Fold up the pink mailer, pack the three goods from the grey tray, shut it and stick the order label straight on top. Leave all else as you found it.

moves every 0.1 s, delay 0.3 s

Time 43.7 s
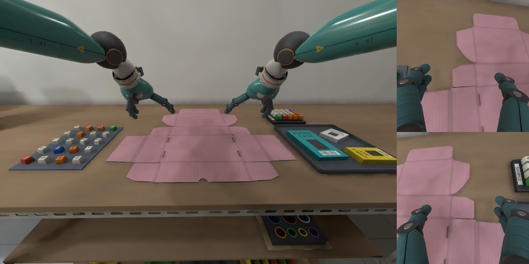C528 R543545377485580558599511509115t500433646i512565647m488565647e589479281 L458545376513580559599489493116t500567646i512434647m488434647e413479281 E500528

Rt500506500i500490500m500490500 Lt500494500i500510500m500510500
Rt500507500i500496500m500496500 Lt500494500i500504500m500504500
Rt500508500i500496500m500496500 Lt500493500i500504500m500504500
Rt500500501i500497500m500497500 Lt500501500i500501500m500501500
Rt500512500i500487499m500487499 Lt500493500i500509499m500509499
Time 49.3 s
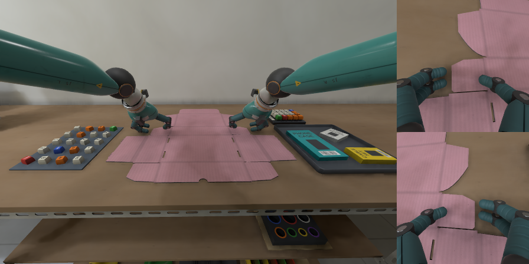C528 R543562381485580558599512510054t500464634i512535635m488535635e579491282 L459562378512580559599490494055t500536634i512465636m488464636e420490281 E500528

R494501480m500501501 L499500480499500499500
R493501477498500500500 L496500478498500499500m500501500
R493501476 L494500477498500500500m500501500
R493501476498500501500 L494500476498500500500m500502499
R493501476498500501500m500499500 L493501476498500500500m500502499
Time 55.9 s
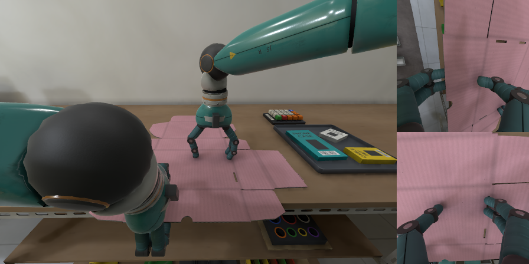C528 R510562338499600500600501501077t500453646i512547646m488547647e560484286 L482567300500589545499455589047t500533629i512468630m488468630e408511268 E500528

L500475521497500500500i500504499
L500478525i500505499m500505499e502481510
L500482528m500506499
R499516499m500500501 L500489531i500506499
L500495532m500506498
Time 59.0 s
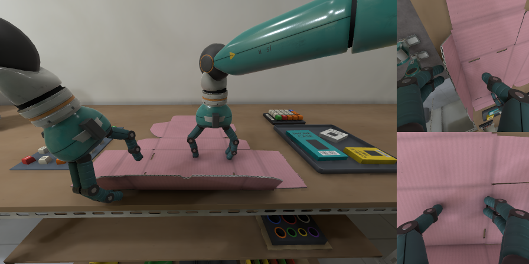C528 R510562338500600500600500500077t500452645i512547646m488547647e560484287 L461553307531593521524471593070t500544644i512457646m488457645e381495254 E500528

L497501529499500500500
L504498530498500500500
L509497529496500500500
L515497527493500500500
L520498524491500500500m500502500
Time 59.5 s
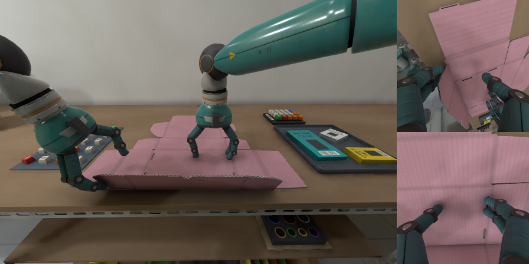C528 R510562338500600500600500500077t500452645i512547646m488547647e560484286 L450555317531593520524472593070t500544644i512457646m488457645e380493254 E500528

L524500518491500500500m500503500
L527502512491499501500
L528504505490499501500
L528506499491500500500m500503500
L525508494492500500500
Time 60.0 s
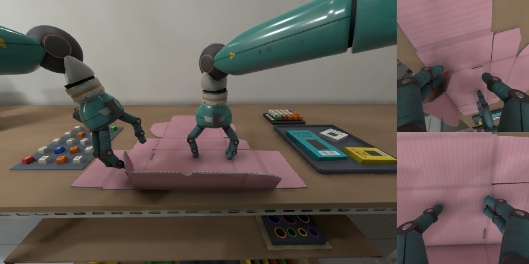C528 R510562338500600500600500500077t500453645i512547646m488547647e560484286 L459553329532595508524484596071t500544644i512457646m488455645e394494267 E500528

L522510489493500500500
Rm500504501 L518509487
L513508487m500501501
L506506492m500500501
Rt500492500
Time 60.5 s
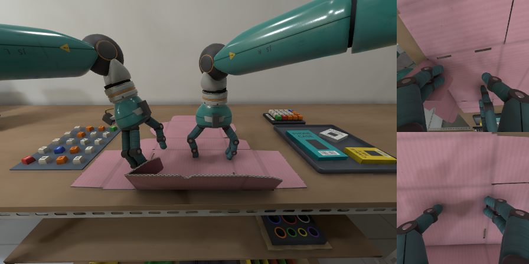C528 R510562338500600500600500500077t500453645i512547646m488547647e560484286 L473556327531595493524499597070t500544644i512457646m488458645e407496275 E500528

Lm500499500
Lm500498500
hold
Lm500497500
L500502502
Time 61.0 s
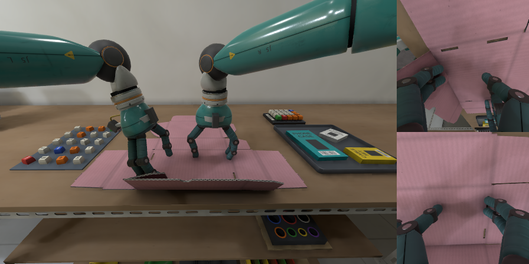C528 R510562338500600500600500500077t500452645i512547646m488547647e560484286 L476558323531595493524500597069t500544644i512457646m488459646e407498274 E500528

L500503503
hold
Lm500498499
hold
hold
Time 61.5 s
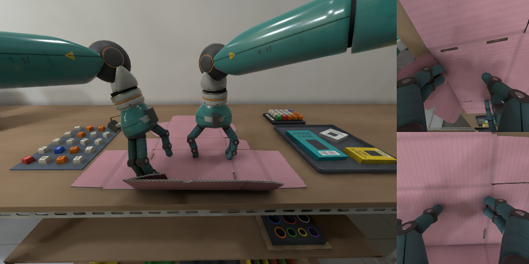C528 R510562338500600500600500500077t500452645i512547646m488547647e560484286 L476558323531595492524500597070t500544644i512457646m488458646e407498274 E500528

L490496512m500498500
Rm500505500 L481492522501500500500
L473490523505500500500
L470491519509502500500t500497496i500504494m500505494
Rm500505501 L473493517510511500500t500495493i500505493m500506493
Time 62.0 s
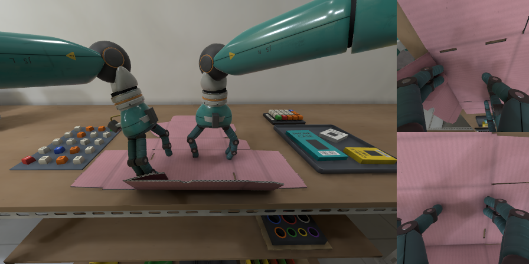C528 R510562338500600500600500500077t500452645i512547646m488547647e560484286 L475558325531595492524500597070t500544644i512457646m488457645e407497274 E500528

L480496518509522501500i500504493m500506493
R501517499 L484499520508528503500t500496494i500503494m500504495
Rt500492501 L484502523508528503500t500496498i500501500m500502500
L482506533511523504500t500491500i500507499m500507499
L479510544513518504500t500500499i500501499m500500499
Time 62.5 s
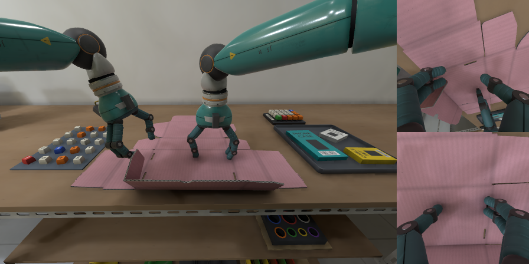C528 R510562338500600500600500500077t500453645i512547646m488547646e560484286 L461552335530595501540487591060t500540638i512462639m488462638e402493273 E500528

L479512548514515505500t500498501i500504498m500503498
L481514546514513504500t500492498i500508496m500507496
L488518530509508503500t500502499i500498500m500498500
L495520512i500496500m500496500
L500514504
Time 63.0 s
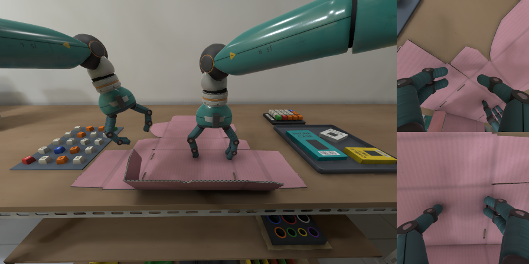C528 R510562338499600500600501500077t500452646i512547646m488547646e560484286 L451555354524597509573476564051t500534636i512466636m488466636e412491279 E500528

hold
L500502502500500500500
Rm500506501 L499502501
Rt500493500
L500504502500500500500
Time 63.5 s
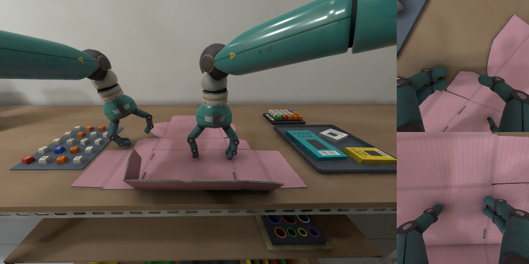C528 R510562338499600500600501500077t500452646i512547646m488547646e560484286 L448561361522596515578473556054t500536634i512465635m488465635e420493281 E500528

L500505502
L500506502
L500506502
L500506501
L500501501
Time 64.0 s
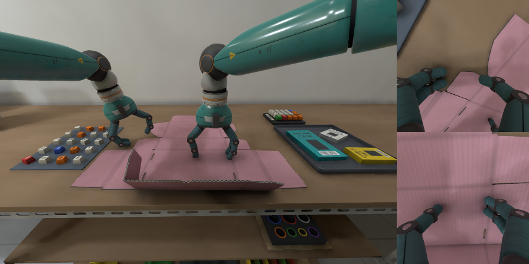C528 R510562338500600500600500500077t500453645i512547646m488547646e560484286 L447562361523596516578473556054t500536635i512465635m488465635e420493281 E500528

hold
Li500499501
Li500499500
hold
L500502502
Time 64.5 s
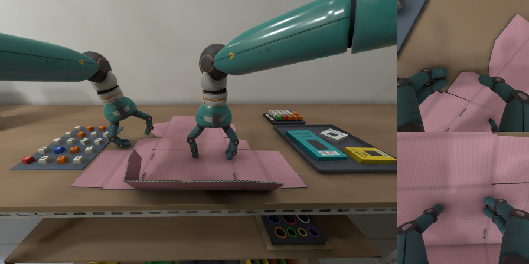C528 R510562338500600500600500500077t500453645i512547646m488547646e560484286 L447563361522596516578473556054t500536635i512465635m488465635e420493281 E500528

L501502502
L504502502
Rt500492500m500506501 L506502502
L506502502
L506502502
L506502502
L506502501
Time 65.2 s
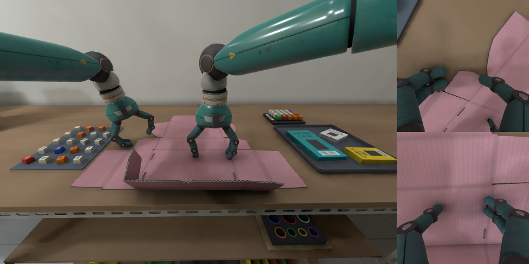C528 R510562338500600500600500500077t500452645i512547646m488547646e560484286 L449562361522596516578473556055t500536635i512464635m488465635e420493281 E500528

L506502501
L507502501
L508502501m500503500
Rm500506501 L499502501
Lm500506500
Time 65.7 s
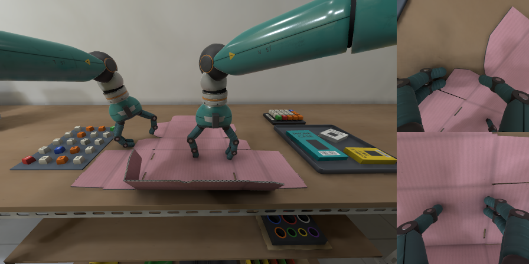C528 R510562338500600500600500500077t500453645i512547646m488547647e560484286 L451562361522596516578473556056t500536635i512464635m488462635e422493281 E500528

Lm500506500
hold
Lm500505500
Rt500492501 Lm500505500
hold
L501500502m500505500
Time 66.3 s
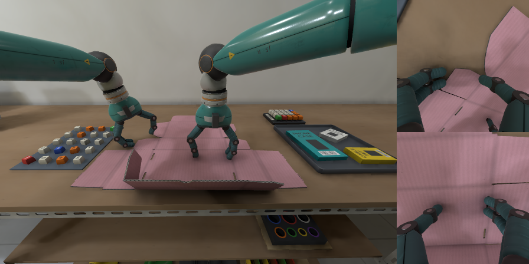C528 R510562338500600500600500500077t500453645i512547646m488547647e560484286 L451562361522596516578473556056t500536635i512464635m488463635e421493281 E500528

L502497502m500506499
L502494503
L503492503
L504489502
L506487502
L509486503m500506499
L511485503
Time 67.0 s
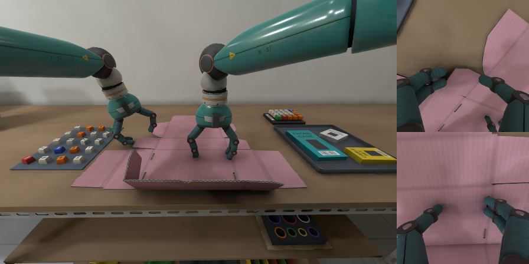C528 R510562338500600500600500500077t500453646i512547646m488547647e560484286 L451560361522596515578473556055t500536635i512464635m488464636e420492281 E500528

Rm500506500 L513486502
Rt500491500 L515488502
L516491503m500507499
L514495503
L509499503
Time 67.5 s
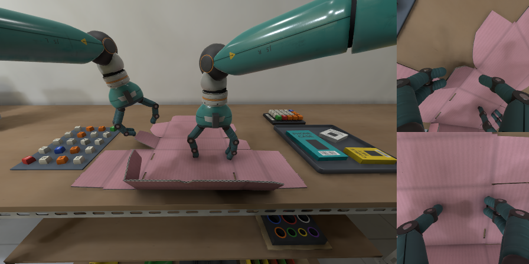C528 R510562338500600500600500500077t500453646i512547646m488547647e560484286 L454551361522596516578473556055t500536635i512464635m488464636e419488282 E500528

Lm500502500
Lm500497500
Rt500492500m500507501 Lm500495501
hold
L497503502501500499500t500498497i500503497m500500497
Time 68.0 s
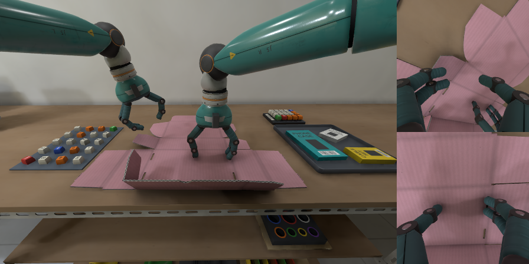C528 R510562338499600500600501500077t500452645i512547646m488547646e560484286 L459548361522596515578473556052t500536634i512464635m488470635e421487283 E500528

L484507502502500498500t500497499i500502500m500501500
L471511501503500496500t500493498i500505499m500504499
R500517499t500493500 L470518501503500495500t500499500i500501500m500501500
L476524501503500496500t500497499i500504498m500503498
Rm500507501 L485529502502500497500t500494498i500506498m500506498
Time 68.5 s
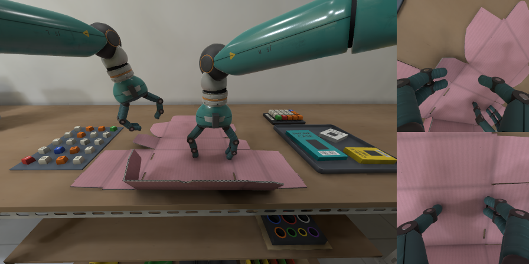C528 R510562338500600500600500500077t500452645i512547646m488547646e560484286 L457549362524596517578471555051t500535633i512466634m488467634e418487282 E500528

L492529502501500497500t500492497i500506497m500506497
L502520501t500504499i500497499m500497499
Rt500492501 L510507501
L518500502
Rm500506501 L521498502
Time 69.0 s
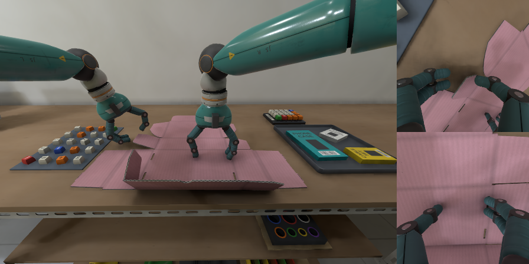C528 R509562338500600500600500500077t500453645i512547646m488548646e560484286 L446560361531593522576463554037t500527631i512472632m488472632e412495277 E500528

L521493502
L521486502
Rt500491500 L521483502
L522485501
L525489501
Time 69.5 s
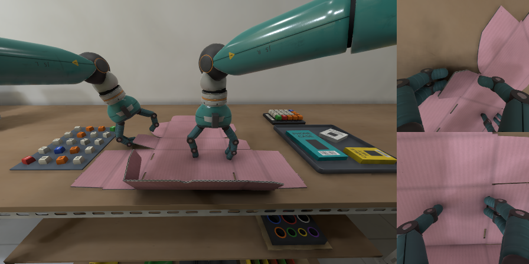C528 R509562338500600500600500500077t500453645i512547646m488548647e560484286 L455560361531593522575462554049t500534631i512468632m488467632e415495279 E500528

L527495502
Rm500505501 L528502502
L527507502
L523512501m500502500
L519514502
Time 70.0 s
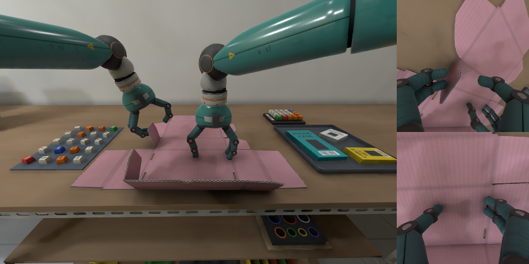C528 R510562338500600500600500500077t500453645i512547646m488547647e560484286 L467552362531593522575462554050t500534631i512468632m488466632e420491281 E500528

Rt500491501 L515516502
L512515502
L506511501
hold
Lm500500501
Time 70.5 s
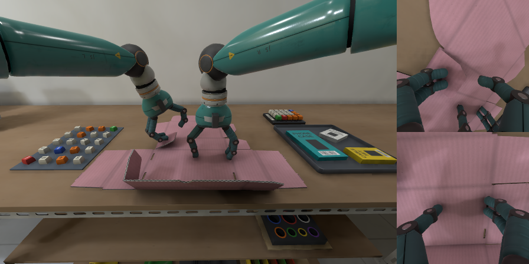C528 R510562338500600500600500500077t500453645i512547646m488547647e559484286 L479557362531593522575462554050t500534631i512468632m488467632e429493283 E500528

Rt500491500
Rt500498500i500498500m500500501 Lm500499501
Rt500503500i500495500m500496500
Rt500507500i500493500m500493500
Ri500495500m500493500 L499502503m500498500
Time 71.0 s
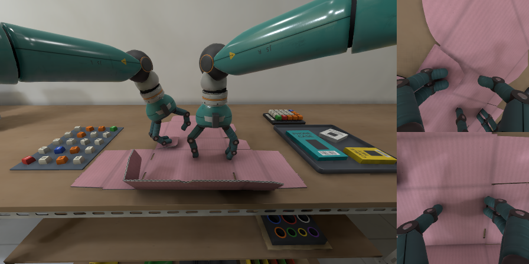C528 R510562338500600500600500500077t500453646i512547646m488547647e560484286 L481560362531593522575462554049t500534631i512468632m488468632e431494283 E500528

Rt500504500i500497500m500495500
Rt500503500i500499500m500496500
Rt500502501
Rt500501501i500500501m500497501
Rt500500501 L495495502
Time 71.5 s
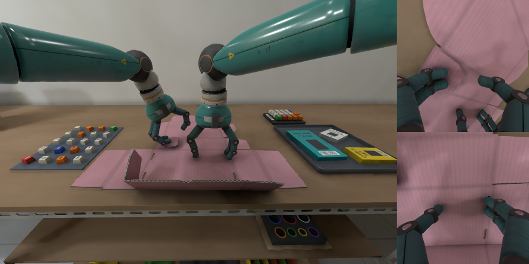C528 R509562338500600500600500500075t500454645i512545646m488548646e560484286 L480560362531593522575462554050t500534631i512468632m488467632e431494283 E500528

Ri500500501m500498501 L486482504499501501500
Rt500499501i500501501 L475476505498502503500
L468479504496501505500
L462485501496500506500t500502503i500497504m500498503
L459486496497500505500
L458490486
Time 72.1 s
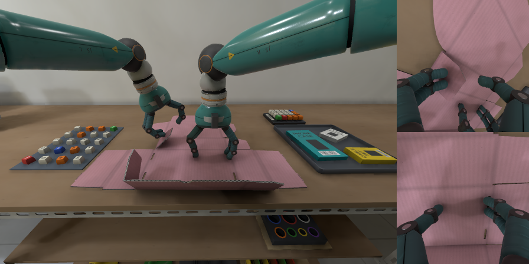C528 R509562338500600501600500500075t500454645i512545646m488548646e560484286 L475553362529593521577464553050t500534631i512468632m488467632e427490283 E500528

L459496473
L460499464499500500500
L460500461e445502468
L460500460
L460503460
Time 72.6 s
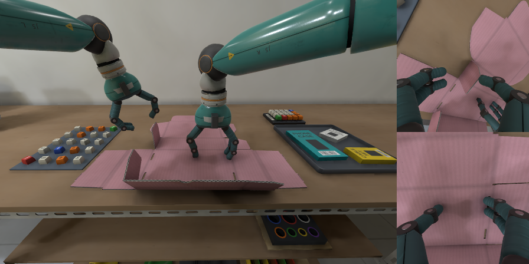C528 R509562338500600501600500500075t500454645i512545646m488548646e559484286 L453546355523596517579472554055t500536634i512464635m488464635e408486278 E500528

L464513463
L472531469
L482539479
L492534491
L499522499
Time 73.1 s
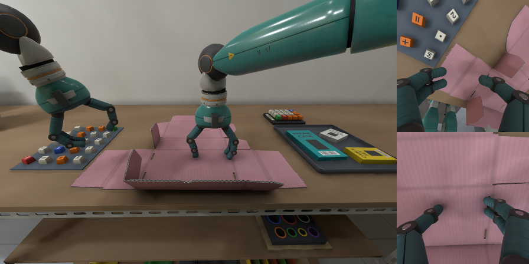C528 R509562338500600501600500500075t500454645i512545646m488548646e560484286 L432548333523596517579472555055t500536634i512464635m488464635e382485259 E500528

L501511502
hold
hold
hold
hold
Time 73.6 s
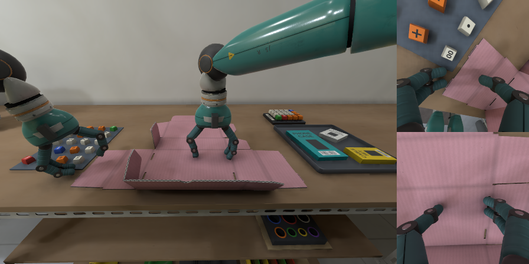C528 R509562338500600501600500500075t500454645i512545646m488548646e560484286 L427561327523596516579472554055t500536634i512464635m488464635e379490254 E500528

hold
hold
L500501501
hold
L500501502
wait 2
L500503501
L500505501
L500506502
L500506502
L500501502
hold
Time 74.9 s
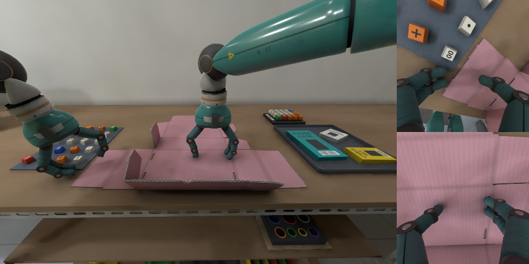C528 R509562338500600501600500500075t500454645i512545646m488548646e560484286 L427562327523596516579472554055t500536634i512464635m488464635e379491254 E500528

hold
hold
L500501501
hold
hold
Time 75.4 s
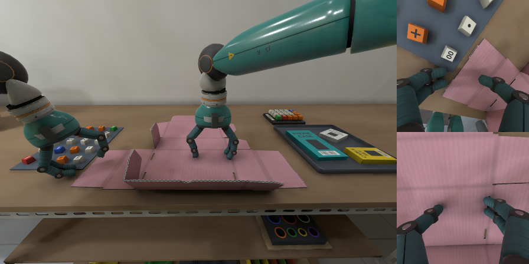C528 R509562338500600501600500500075t500454645i512545646m488548646e560484286 L427562327523596516579472554054t500536634i512465635m488464635e379491254 E500528

L502502502
L505502502
L507501502
L506502502
L506502502
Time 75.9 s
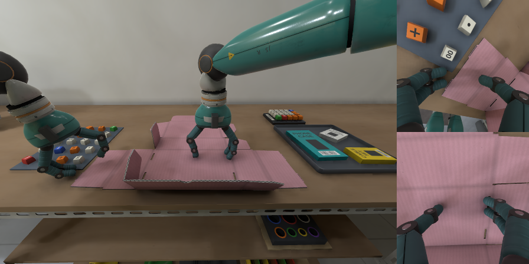C528 R509562338500600501600500500075t500454645i512545646m488548646e560484286 L428562327523596516579472554054t500536634i512465635m488464635e379491254 E500528

L506502502
L506502502
L506502502
L506502501
L505502501
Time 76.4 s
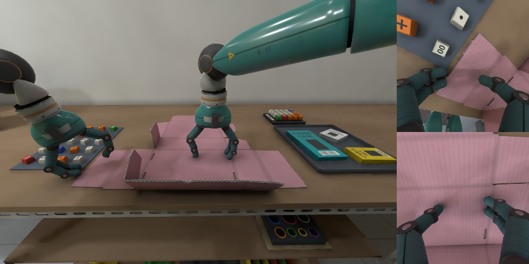C528 R509562338500600501600500500075t500454645i512545646m488548646e560484286 L431562327523596516579472554054t500536634i512465635m488464635e381491255 E500528

L504501502
L503499502
L501497502
L500496502
L500496502
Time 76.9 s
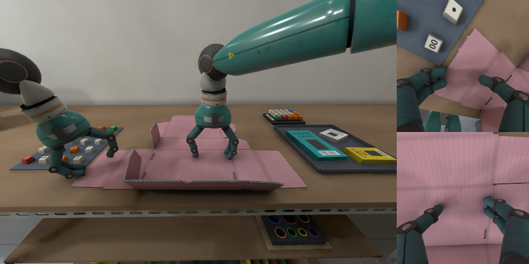C528 R509562338500600501600500500075t500454645i512545646m488548646e560484286 L434562327523596516579472554054t500536634i512464635m488464635e382492256 E500528

L500496502499500500500
L500496502
L501496502
L501496501
L501496501
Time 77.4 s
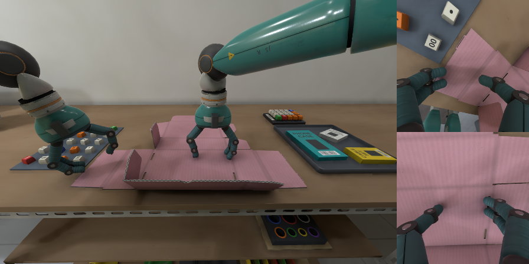C528 R509562338500600501600500500075t500454645i512545646m488548646e560484286 L434559327523596515579472554055t500536634i512464635m488464635e381491257 E500528

L501496502
L502496502
L503496502
L503496502
L503496502
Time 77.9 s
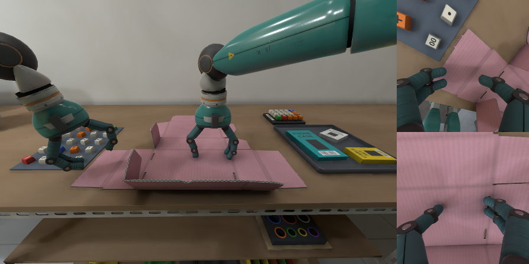C528 R509562338500600501600500500075t500454645i512545646m488548646e560484286 L435556327523596516579472555055t500536634i512464635m488464635e381489257 E500528

L503497501
L502497501
L502497502
L503496502
L504497502
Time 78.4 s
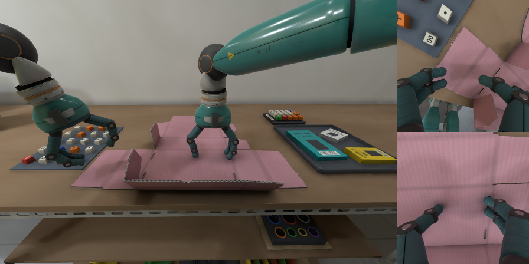C528 R509562338500600501600500500075t500454645i512545646m488548646e560484286 L436553327523596515579472554055t500536634i512464635m488464635e381488257 E500528

L504497502
L504497502
L504497502
L504497502
L505498501
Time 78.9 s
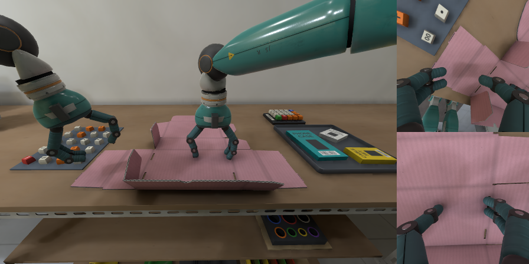C528 R509562338500600501600500500075t500454645i512545646m488548646e560484286 L438551327523596516579472555055t500536634i512464635m488464635e382487258 E500528

L505498501
L504498502
L504498502
L505498502
L504499502
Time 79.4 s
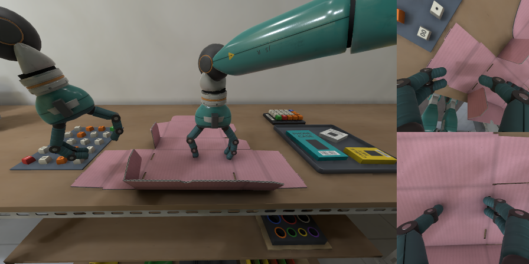C528 R509562338500600501600500500075t500454645i512545646m488548646e560484286 L440549327523596515579472555055t500536634i512464635m488464635e382487259 E500528

hold
hold
hold
L477501502
L457503503
L459517503
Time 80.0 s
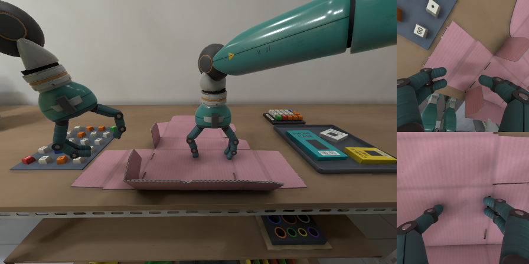C528 R509562338500600501600500500075t500454645i512545646m488548646e560484286 L442547327523596515579472555055t500536634i512464635m488464635e383486260 E500528

L475533501
L489534501
L497526502
L500515502
hold
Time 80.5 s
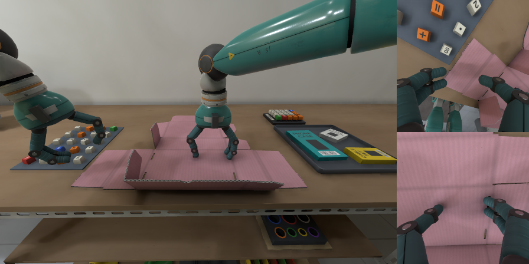C528 R509562338500600501600500500075t500454645i512545646m488548646e560484287 L427554327523596515579472555055t500536634i512464635m488465635e378487254 E500528

hold
hold
L500502502
L500504502
L501505501
L501506501
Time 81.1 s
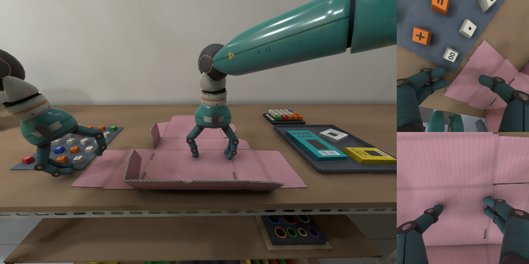C528 R509562338500600501600500500075t500454645i512545646m488548646e560484286 L426561327523596515579472554055t500536634i512464635m488465635e379490254 E500528

L501506502
L500501502
hold
hold
hold
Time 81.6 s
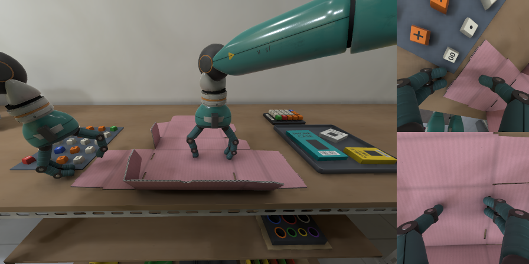C528 R509562338500600501600500500075t500454645i512545646m488548646e559484286 L427562327523596516579473555054t500536634i512465635m488465635e379491254 E500528

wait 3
L501502502
L504502502
L506501502
L506502501
L506502501
L506502502
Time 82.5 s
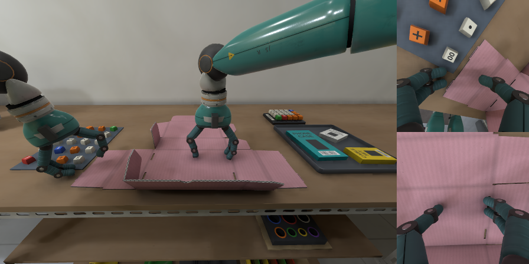C528 R509562338500600501600500500075t500454645i512545646m488548646e560484286 L427562327523596516579472555055t500536634i512464635m488465635e380491254 E500528

L506502502
L506501502
L506502501
L505502502
L504501502
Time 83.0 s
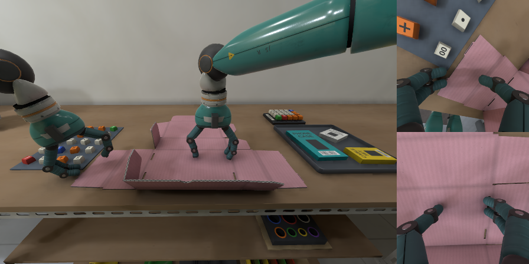C528 R509562338500600501600500500075t500454645i512545646m488548646e560484286 L430562327523596516579473555054t500536634i512464635m488465635e381492255 E500528

L503500502
L501498502
L500497502
L500496502
L501496501
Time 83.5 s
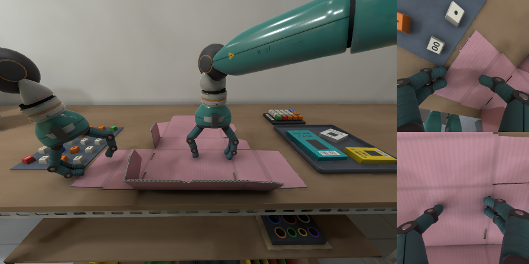C528 R509562338500600501600500500075t500454645i512545646m488548646e560484286 L433562327523596515579473554055t500536634i512464635m488465635e381492256 E500528

L501496501
L501496502
L501495502
L501496502
L501496502
